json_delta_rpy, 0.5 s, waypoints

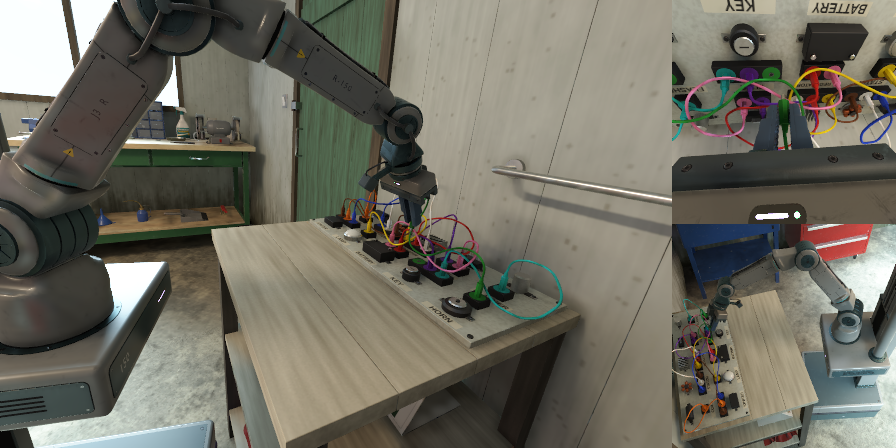R 709 48 136, 41 25 -88, -38 92 9, 11. Base. Camera 386 -521 318, 24 92 -31, 97 -23 7

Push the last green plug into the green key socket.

{"arm": {"position": {"x": 27.2, "y": -0.5, "z": -54.2}, "rotation": {"roll": 0.0, "pitch": -13.0, "yaw": 5.7}, "grip": 0.00}, "base": {"forward": 0.1, "left": 0.0, "turn_left": 0.0}}
